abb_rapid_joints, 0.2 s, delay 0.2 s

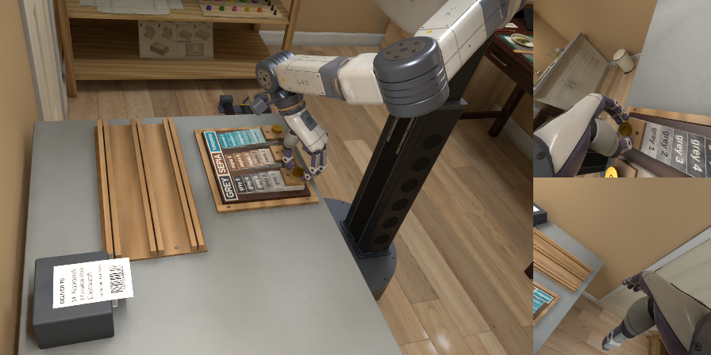R joints 92 41 -79 120 -118 92 -104, 520 -115 358, 0 0 -100, 100 0 0, 96, tips 15 -12 123, 21 106 124, 4 106 125, -13 107 122, -28 104 102. L joints 74 36 -112 102 84 -97 -158, 381 234 48, 0 0 -100, 66 -75 0, 30, tips 15 -24 124, 24 -68 125, 6 -69 125, -10 -42 56, -22 -42 51. Torso joints 806. Camera 799 936 731, -33 -67 -67, -94 29 17
T_ROB_R: MoveAbsJ [92.3,41.4,-79.0,119.9,-118.4,91.6,-104.4], vmax, fine, tool0;
T_ROB_R: g_MoveTo 96.0;
T_ROB_R: Set_thumb [14.9,-12.0,123.1];
T_ROB_R: Set_index [21.1,105.6,124.2];
T_ROB_R: Set_middle [3.9,106.3,125.3];
T_ROB_R: Set_ring [-12.5,106.7,121.6];
T_ROB_R: Set_little [-28.1,104.4,102.2];
T_ROB_L: MoveAbsJ [73.8,36.2,-112.0,102.0,83.7,-97.2,-157.6], vmax, fine, tool0;
T_ROB_L: g_MoveTo 29.8;
T_ROB_L: Set_thumb [15.4,-23.8,124.4];
T_ROB_L: Set_index [24.2,-68.4,125.2];
T_ROB_L: Set_middle [6.4,-69.0,125.4];
T_ROB_L: Set_ring [-10.0,-42.5,56.4];
T_ROB_L: Set_little [-22.0,-41.7,51.0];
Set_torso [806.4];

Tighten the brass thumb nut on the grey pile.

T_ROB_R: MoveAbsJ [92.2,41.4,-79.1,120.0,-118.5,91.6,-104.4], vmax, fine, tool0;
T_ROB_L: MoveAbsJ [68.7,44.5,-102.1,93.6,102.7,-87.0,-129.4], vmax, fine, tool0;
T_ROB_L: g_MoveTo 31.6;
T_ROB_L: Set_thumb [15.5,-22.8,124.4];
T_ROB_L: Set_index [24.2,-70.8,125.2];
T_ROB_L: Set_middle [6.4,-69.7,125.4];
T_ROB_L: Set_ring [-9.9,-39.1,63.6];
T_ROB_L: Set_little [-20.8,-39.7,58.7];
Set_torso [807.2];
